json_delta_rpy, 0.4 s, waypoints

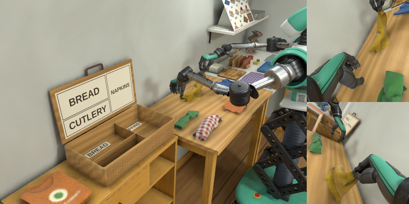R 615 -1 981, 23 32 -92, 52 76 40, 0, tips 16 43 124, 24 49 125, 4 50 127, -13 47 122, -28 49 109. L 600 318 935, 7 -6 -100, -77 63 -9, 35, tips 15 -22 125, 21 -72 125, 4 -72 125, -12 -72 122, -28 -74 109. Base. Camera -218 1688 1712, 53 -71 -46, -80 -59 0

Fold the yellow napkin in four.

{"right": {"position": {"x": 1.0, "y": -54.0, "z": -42.4}, "rotation": {"roll": -1.2, "pitch": 1.3, "yaw": 0.0}, "thumb": {"thumb_x": 1.7, "thumb_y": 20.3, "thumb_z": -9.6}, "index": {"index_x": -3.9, "index_y": -11.5, "index_z": -5.2}, "middle": {"middle_x": 0.9, "middle_y": -8.8, "middle_z": -4.6}, "ring": {"ring_x": 0.0, "ring_y": 0.2, "ring_z": -0.1}, "little": {"little_x": 0.1, "little_y": 0.0, "little_z": 0.0}}, "left": {"position": {"x": -3.5, "y": -44.1, "z": -13.7}, "rotation": {"roll": 1.2, "pitch": 1.5, "yaw": 3.7}, "thumb": {"thumb_x": -0.1, "thumb_y": 0.1, "thumb_z": -0.2}, "index": {"index_x": 0.0, "index_y": -0.1, "index_z": 0.0}, "middle": {"middle_x": -0.4, "middle_y": -0.5, "middle_z": -0.1}, "ring": {"ring_x": 0.0, "ring_y": 0.3, "ring_z": -0.4}, "little": {"little_x": 0.4, "little_y": 0.0, "little_z": 0.2}}, "base": {"forward": 0.0, "left": 0.1, "turn_left": 0.0}}
